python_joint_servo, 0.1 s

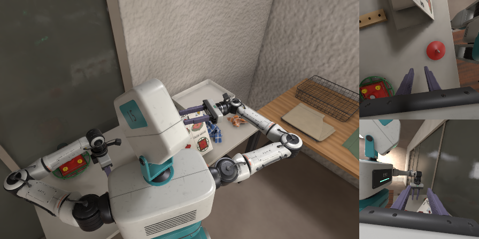R joints 111 89 -108 112 0 66 93, 361 -192 401, 0 100 0, 100 0 0, 55. L joints 85 53 -79 127 -88 98 -3, 355 199 151, 0 1 -100, -97 -24 0, 36. Torso joints 399. Base. Camera -359 70 1120, 69 -23 -69, -32 -95 0
right.servo_j([1.936, 1.547, -1.883, 1.957, 0.009, 1.157, 1.619])
right.gripper.move(0.055)
left.servo_j([1.481, 0.928, -1.374, 2.215, -1.542, 1.707, -0.049])
left.gripper.move(0.036)
torso.move(0.399)
base.move(0.000, 0.000, 0.000)

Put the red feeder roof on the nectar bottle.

left.servo_j([1.454, 0.883, -1.394, 2.302, -1.570, 1.690, 0.211])
